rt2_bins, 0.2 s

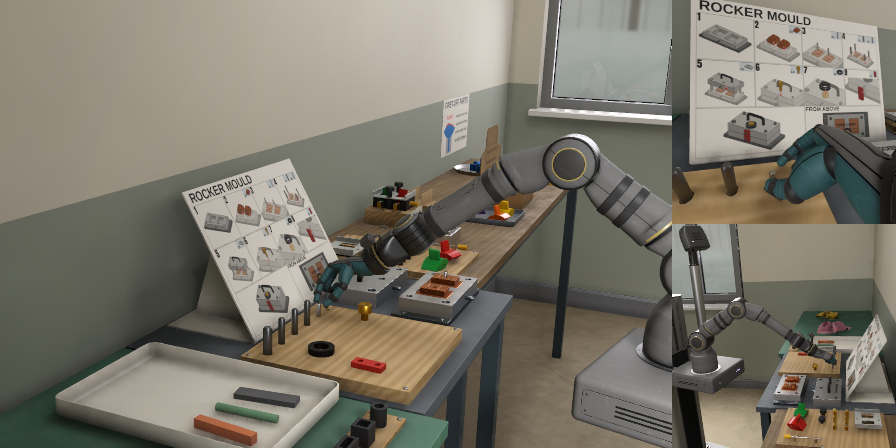R 662 224 32, 19 61 -77, 95 -30 0, 11, tips 13 23 105, 13 56 105, 6 36 62. Base. Camera -260 1368 557, 60 -76 -25, -78 -62 2

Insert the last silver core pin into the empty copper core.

0 129 129 126 128 128 128 221 128 128 128 128 128 128 128 128 128 128 128 128
